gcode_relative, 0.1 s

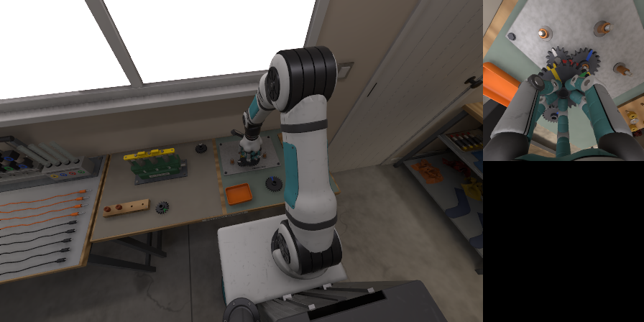R 538 15 88, 0 1 -100, -12 -99 -1, 21, tips 0 -18 146, 17 -6 146, 11 15 146, -12 15 146, -17 -5 146. Base. Head -12 56. Camera 13 172 854, 54 -12 -83, -21 -98 0

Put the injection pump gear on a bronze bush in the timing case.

G91 G1 X7.3 Y-21.0 Z0.0 A0.1 B0.1 C1.6 S5.9
M100 (index) 0.1 1.3 0.3
M100 (ring) 1.3 1.2 0.2
M100 (little) -0.1 -0.7 1.0
